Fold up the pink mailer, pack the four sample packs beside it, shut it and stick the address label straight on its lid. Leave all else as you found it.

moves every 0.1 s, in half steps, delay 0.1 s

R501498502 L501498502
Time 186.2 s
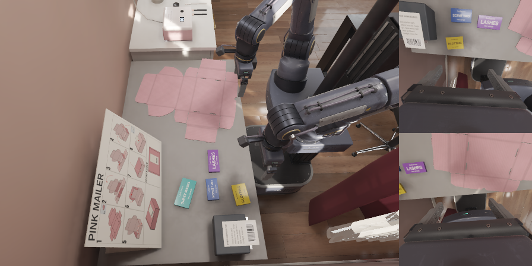C560 R542666403500600500495500600110e594589459 L555670322501600500495500600110e628590339

R502504503 L501504502
R502518503e500518500 L503518501e500518500
R503536501e500536500 L504534502e501536502
R503548501e500546500 L502546503e500546500
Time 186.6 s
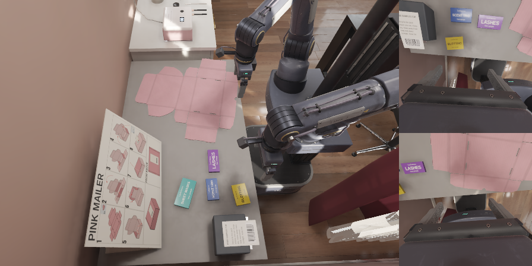C560 R542670403501600500495500600110e593593459 L555674322501600501495500600110e628594339

R501548502e500544500 L501548502e499544498
R502546503e500544500 L501546502e499544498
R502542503e500544500 L504542502e501544502
R501530502e502542503 L504530502e504544502
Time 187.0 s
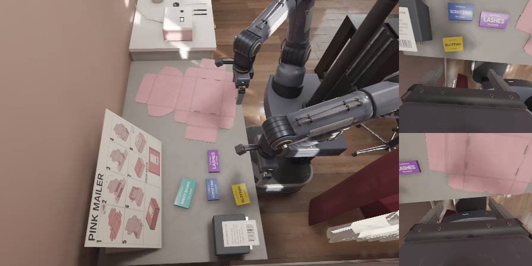C560 R542680403501600501495500600110e593602459 L555684322501600500496500600110e628603339

hold
R503500501
hold
L501500502
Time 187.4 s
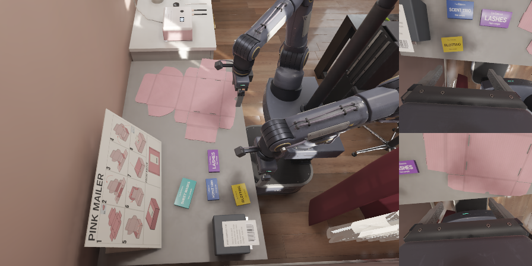C560 R542682403500600500495500600110e593605459 L555686323501600500496500600110e628606339

hold
B501499500
B509494500
B523487500
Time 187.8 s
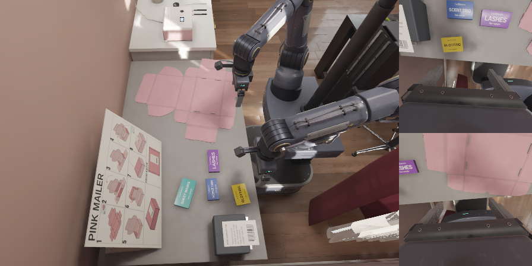C560 R542682403500600501495499600110e592605460 L554686323500600501495499600110e627606340

B535480501
B540476501
B536478501
B525485500
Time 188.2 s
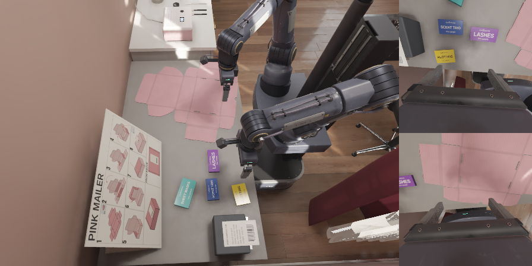C560 R525682412501600500495500600110e577605468 L537686332501600500495500600110e612606348

hold
hold
hold
hold
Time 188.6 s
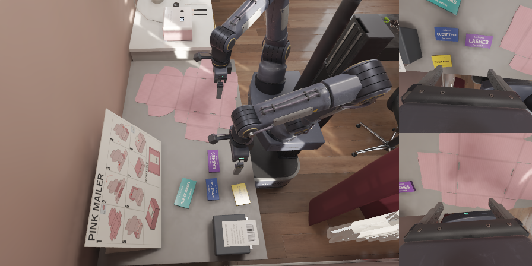C560 R524682413500600500495500600110e574605470 L536686333500600500495500600110e609606350

hold
hold
hold
R500502510500500500460 L499496506500500500460
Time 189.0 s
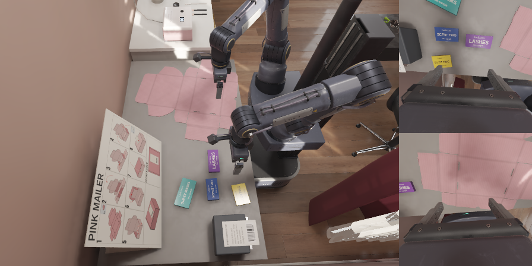C560 R523682413500600500495500600110e574605469 L535686333501600500495500600110e609606350

R486514546500504500460 L480486524500502500460
R471528588500508500460 L460478545500504500460
R464536613498508501500 L442494564500506500500
R463538616498508501460 L434518573498508501460
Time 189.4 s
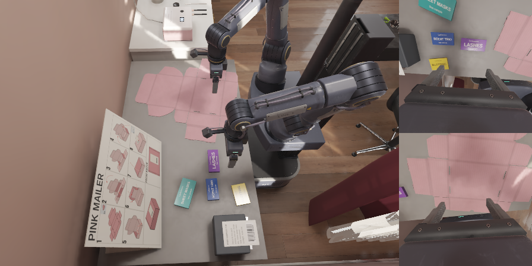C560 R518687428500600500499500600085e574605477 L528684341501600501498500600086e603606348

R464536610500508500460 L430534575498508501460
R464536610501508502460 L430536575501508502460
R466536612501508502460 L430536575501508502460
R466536612500510500460 L430536575501508502460
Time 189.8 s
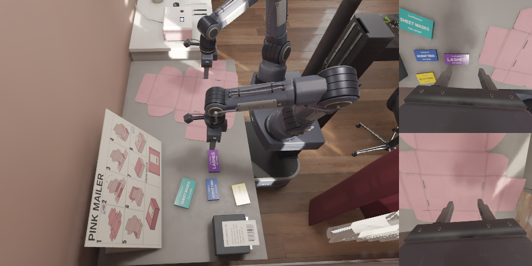C560 R510695451500600500505500600043e573605485 L513691356501600500504500600049e587609347

R463536611500510500460 L429536576501508502460
R462536609501508502471 L430536575500508500465
R464538613501508502500 L429538576498508501500
R465540604500508500500 L429536574499506503500
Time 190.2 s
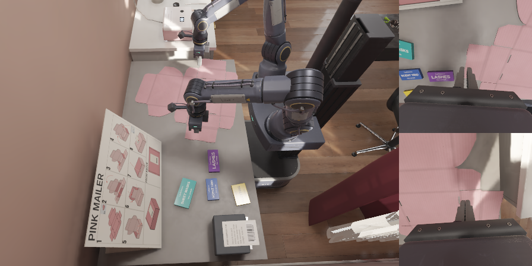C560 R502703474500600500511500599000e569607490 L498700372501600500509500600000e568614350

R468564581500506500500 L429538574501506502500
R474582547501504502500 L435542567501508502500
R485560520 L447564554
R496524508 L463578538
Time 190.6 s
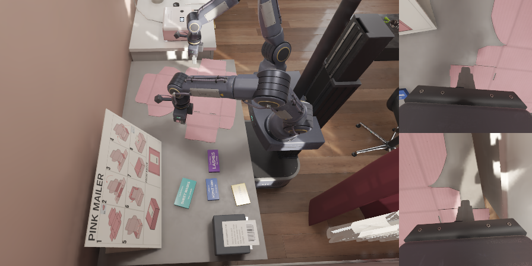C560 R496717486500600500515500599000e559612491 L484710386501600500514500599000e551622358

R502506499 L483562517
R502512499 L496536505
R502516499 L502518499
R502516499 L503514498500502500500
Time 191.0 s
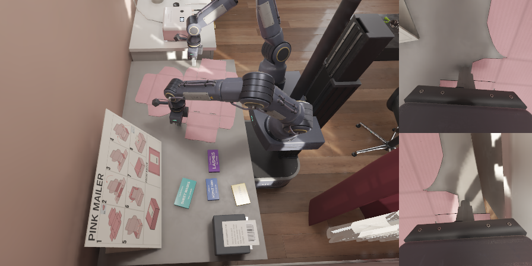C560 R496720486500600500515500599000e558613490 L481720388500600500514500599000e546626359

L502510499
R502506499
hold
hold
R502502489 L503502508
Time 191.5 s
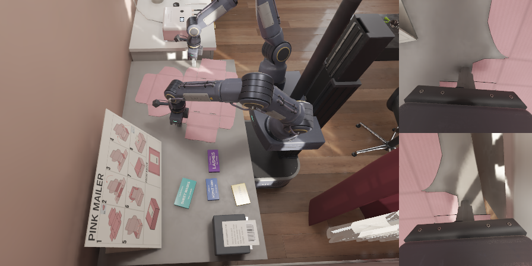C560 R496720486500600500515500599000e558613490 L481720388500600500515500599000e545627359

R502500482 L506500515
R502500482 L507500517
R501498494500500500500 L505498511
R502492496 L505492507
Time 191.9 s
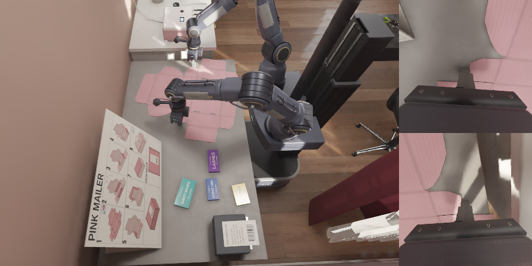C560 R496720484500600500515500599000e557613489 L482720390500600499515501599000e546626360

R501482494 L504484509
R500472490 L504472512
R499466484 L504464517
R498464480 L505464521
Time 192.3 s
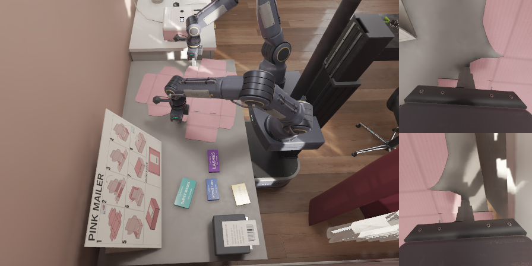C560 R496716483500600501515499599000e560611489 L482716391500600499515501599000e547625361

R497466475 L505466525503500501500
R497470471 L506470530
R496472466 L507474534
R497476463 L508478536
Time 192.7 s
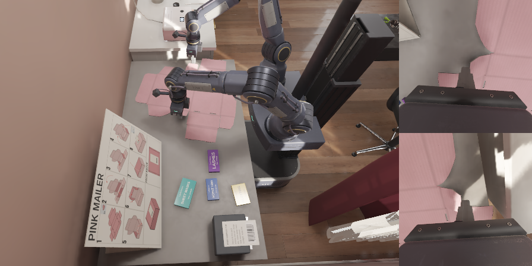C560 R495709480500600501515499599000e562610489 L482709394500600498514502599000e549623363

R497482468 L506482533
R501496502 L502496499
R507512534 L497514463
R509534548 L496534452
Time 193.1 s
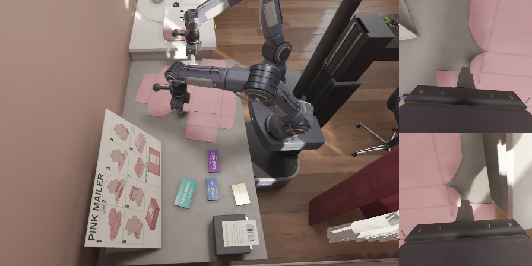C560 R495708482500600500515500599000e563610489 L482709392500600500515500599000e549623362

R509548538 L498546462
R505552518 L499552481
R501544504 L500546493
R502526499 L502528499
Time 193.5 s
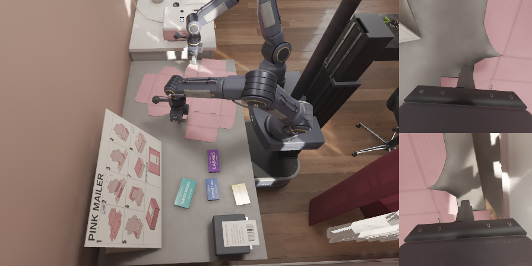C560 R496718485500600500515500599000e559612490 L482718389500600500515500599000e547625360

hold
hold
hold
hold
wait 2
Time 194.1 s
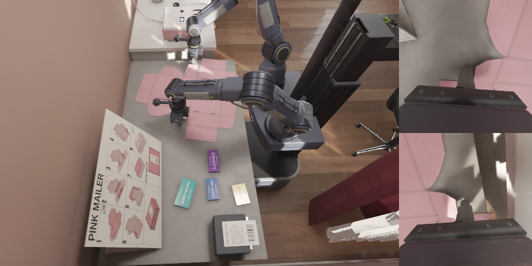C560 R496719485500600500515500599000e558612490 L482719389500600500515500599000e546626360

L503498501
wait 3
R502494492 L504494509
R501488484 L507488517
R500474478 L507474524
R497464475 L505464525
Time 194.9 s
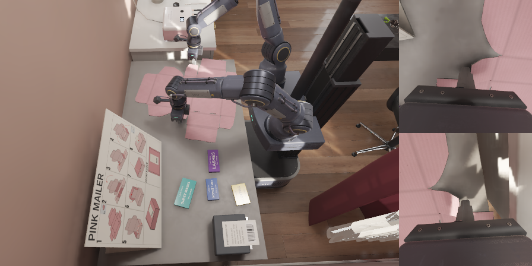C560 R496716483500600500515500599000e560612489 L483716392500600500514500599000e547624361

R496460466 L506460533e505494507
R496464459 L507464539
R495472455 L508472543
R495480450e497498475 L509478548
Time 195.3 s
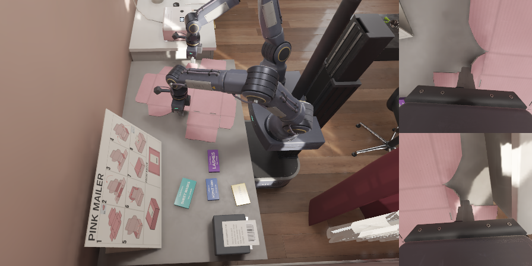C560 R495709475500600500515500599000e562610487 L484709399500600500515500599000e548623364

R493486449496500501500e495500475 L508486550504500499500
R493492449493500500500e493502483 L509494552507500500500
R495500450487500502500 L509502552513500498500
R493506449481500504500 L509508552519500496500
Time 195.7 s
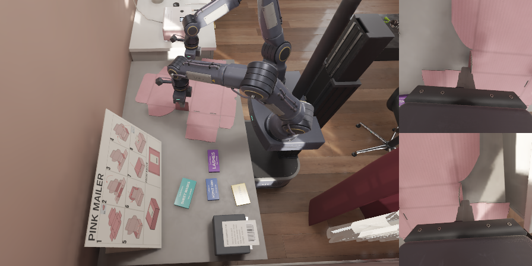C560 R493707465500600495514505599000e560610484 L485707410501600505515495599000e547623367

R494516453476500504500 L509516545524500496500
R496524456476500504500 L508522543525500497500
R497530463476500504500 L507530539523500498500
R496534469478500503500 L507536531520500498500
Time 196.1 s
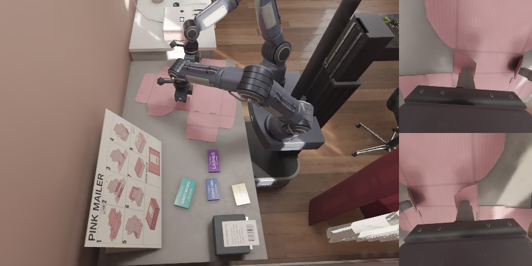C560 R492712455497598479514522597000e558612486 L486712419503598521514479597000e545626365

R498528480487500502500 L505530518513500498500
R501520487 L504520509
R501512494 L503512505
R502510496 L502508503
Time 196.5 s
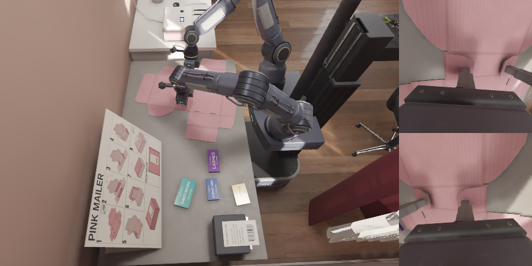C560 R491717452496596473514527595000e555614486 L487717422504596527514473595000e543628364

L501504502
hold
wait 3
R504474517507500500500 L499474484493500500500
R508448536518500497500 L496448466482498503500
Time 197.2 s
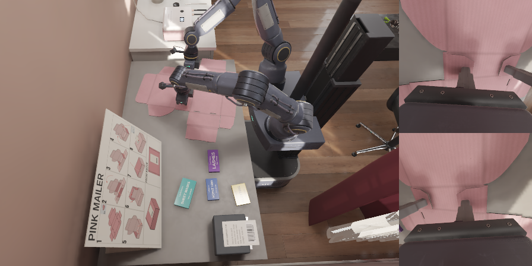C560 R491717453496596473514527595000e556613486 L487717422504596526514473595000e543628364

R512442555527500496500 L494442446475498505500
R512456567533500494500 L492456432467500506500
R512480577531500496500 L490480422469500504500
R518496578522500497500 L497496422478500503500
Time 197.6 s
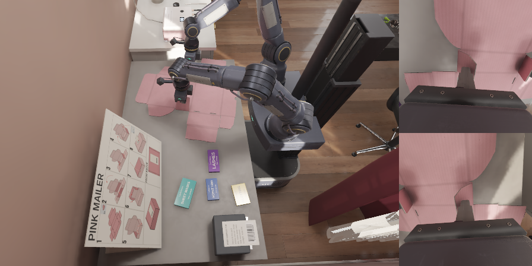C560 R493707464499600492514508599000e561610485 L485707410501600507514492599000e548623366

R552504557510500498500 L534504430488500501500
R587504537504500499500 L574504441
R607506518 L598504451
R611508516 L603508455
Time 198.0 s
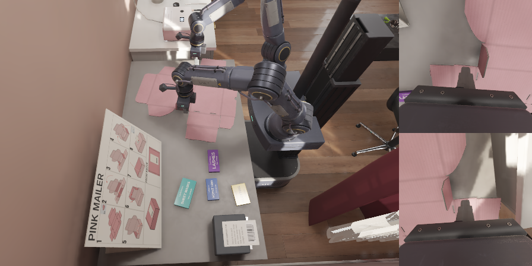C560 R506708475500600500514501599000e573606492 L494708396500600500514500599000e559616359

R606510512 L598510459
R607510511 L598510459
R610512511 L602510458
R607514511 L601512459
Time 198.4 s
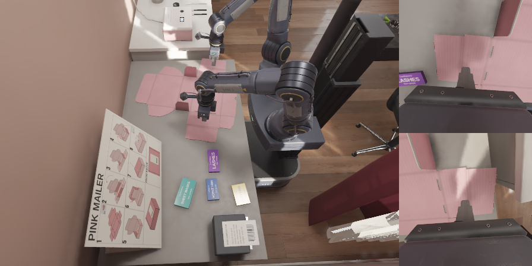C560 R528710478499600500514500599000e590605502 L515710387500600500514500599000e575610353

R598528505 L594528467
R582540499 L579542477
R550540499 L550542487
R520530501 L518530495
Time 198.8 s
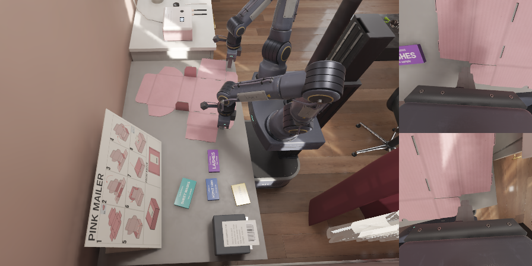C560 R547717479499600500514500599000e598607508 L533717381500600500514500599000e584608350

R503516501 L502516499
hold
hold
R500500490 L504498509
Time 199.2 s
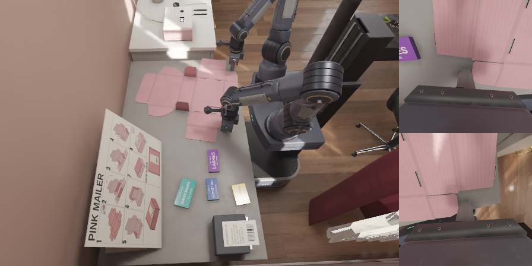C560 R548720479500600500514500599000e596606507 L534720381500600500514500599000e583608350

R499500481 L505498518
R500500483 L505498514
R502498492
R501492494 L502492506
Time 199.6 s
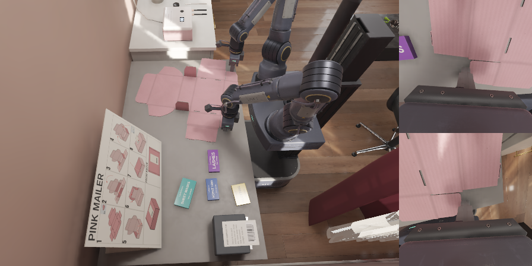C560 R548720477500600501514499599000e595606506 L534720382500600499514501599000e582608351

R500484493 L503484508
R498474490 L504474512
R497466485 L504468517
R496464481 L503464522
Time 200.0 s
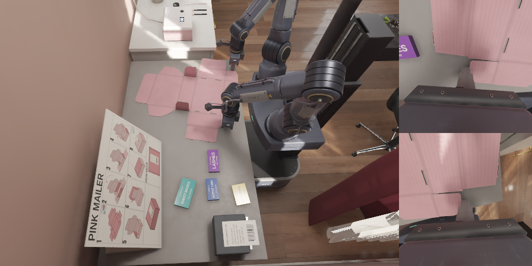C560 R548716476500600501514499599000e598607508 L534716383500600499514501599000e586607351

R497468475 L504468527
R497470471 L505470528
R496474469 L506474533
R496478466 L505478535
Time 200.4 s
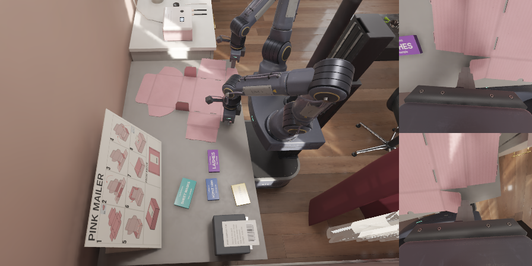C560 R547709473500600502514498599000e600607510 L535709386500600498514502599000e589607351

R497484471 L504486531
R499498503 L501498497
R505514538 L495514462
R507536549 L493534451
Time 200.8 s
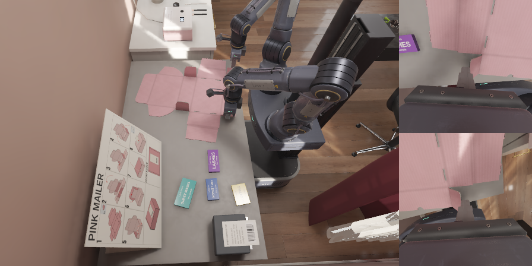C560 R547706472500600500514500599000e602608511 L535706388500600499514501599000e590607351

R508548536 L497548463
R505552518 L499554481
R502546506 L500548493
R500526500 L502526499
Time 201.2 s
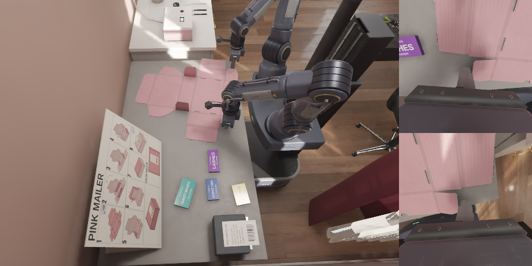C560 R548716478500600500514500599000e598607508 L534716382501600500514500599000e585608351

R502508499 L501508502
R503500501
hold
L502498499
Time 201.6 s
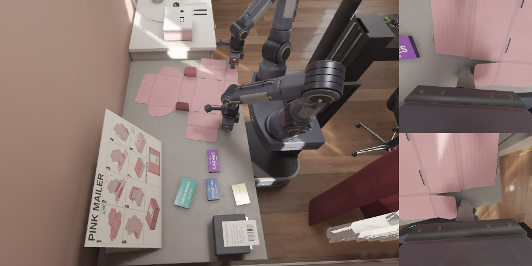C560 R548719478500600500514500599000e597606507 L534719382500600500514500599000e584608351

hold
R502498499
R499496491 L503496508
R496490483500498500500 L504490517
R495476479 L504476524
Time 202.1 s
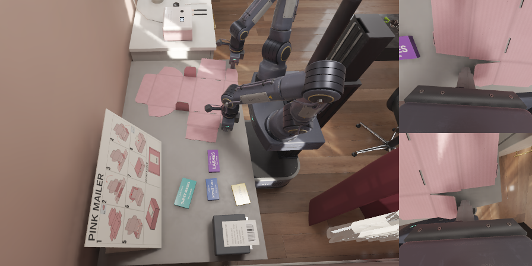C560 R547718477500600500514500599000e597606507 L534718383500600500514500599000e584608351

R497464475 L504464527
R497460468 L506460533
R495464462 L507464539
R495472457 L506472544
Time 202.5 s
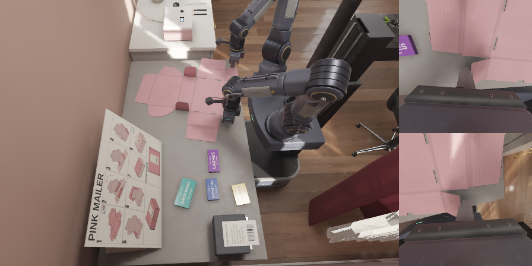C560 R546711471500600500513500599000e598607508 L535711388500600500514500599000e587607352

R494480453 L507478549
R495486450497500499500 L508486550504500499500
R493492449493500500500 L508492550507500500500
R493500449485500503500 L508500550513500498500
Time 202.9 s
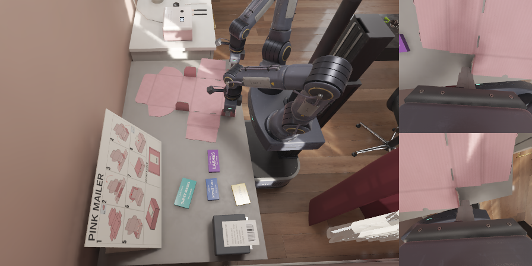C560 R545707462500600499513501599000e594606505 L536707398500600501514499599000e585607354

R495508450479500505500 L508508550520500498500
R496516452476500504500 L507516549525500497500
R496524456475500503500 L508524543525500497500
R495532462475500503500 L507532539524500496500
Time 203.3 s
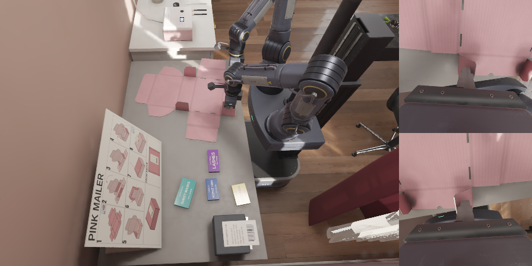C560 R544710451498599485513515598000e591605502 L538709408502599515514485598000e582607354

R497534468478500503500 L507536531522500497500
R499528481 L505530521e471512493
R500518490496500501500e486498480 L504520509e479508498
R501514494 L502512506
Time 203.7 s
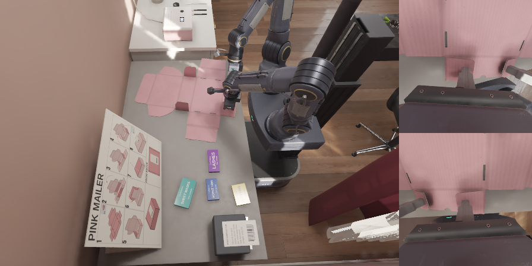C560 R543716446496596473513527595000e587605498 L539716414504596527513473595000e576609354

R502508496 L502508503
R502504499
hold
hold
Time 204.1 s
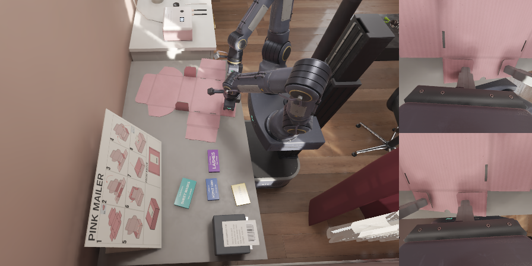C560 R543717445496596473513528595000e586604497 L539717415504596527513473595000e575609354

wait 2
R506474515507500500500 L500474483493500500500
R507448534518500497500 L497448463484500501500
R510444554527500496500 L494444446475500505500
R511460568534502496500 L492460432467500506500
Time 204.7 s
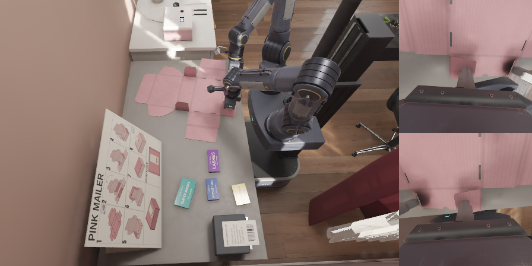C560 R544709451498599483513517598000e593605503 L538710408502599517514483598000e583608353

R512482577531502496500 L491480424471500503500
R508488575523496498540 L494496424477500502500
R487464541513478498540 L515506448487500502500
R463432499507458500540 L538508478
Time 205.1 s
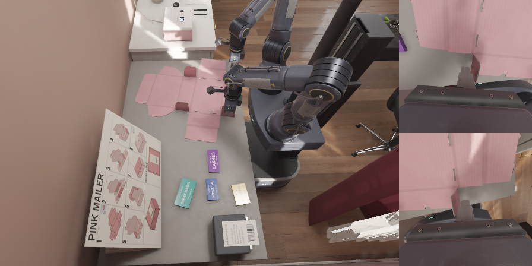C560 R544704465500600499508501600000e597607507 L537708394500600501514499599000e588607352

R453440467503434501540 L550508492
R454466454500416500540 L552508498
R453486450500408500540 L548510503
R451492447501406502540 L544512511
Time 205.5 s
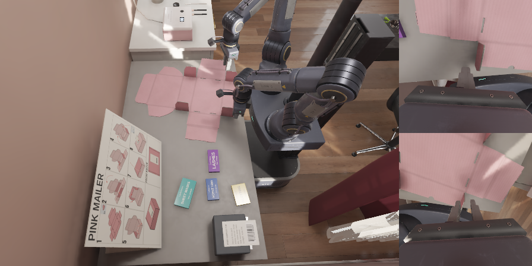C560 R534696456500600500454500589038e590605500 L548710393500600500514500599000e595606350

R450510445501410502540 L525512526
R447528442500408500500 L509512538
R446546443500408500500 L499508530
R449558448498414501500
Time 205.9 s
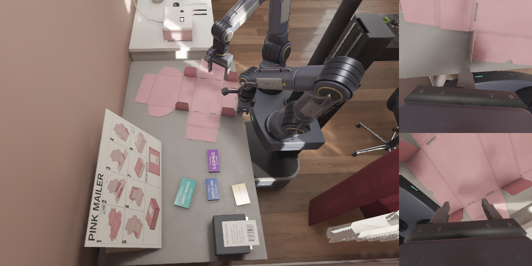C560 R522701444501600500409500541078e576605487 L550712399500600500514500599000e591606352

R468578464498440501500
R485590481499470503500 L503500501
R495570493 L503500501
R500544500
